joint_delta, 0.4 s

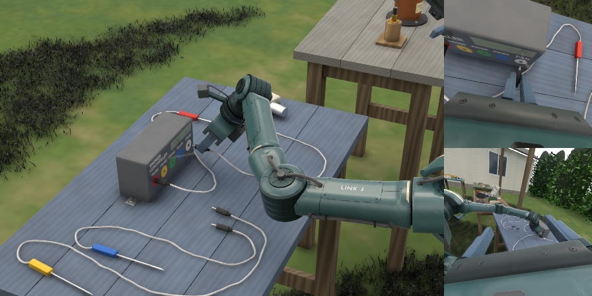R joints 59 36 -9 111 -64 73 -42, 405 -115 350, 9 99 -7, 91 -6 42, 110. L joints 81 33 -72 73 -132 81 59, 677 266 56, 54 22 -81, 37 -93 0, 10. Torso joints 258. Base. Camera -410 1193 991, 62 -56 -55, -68 -74 -1

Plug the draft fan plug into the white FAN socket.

L504487502466506494487490 B500500500
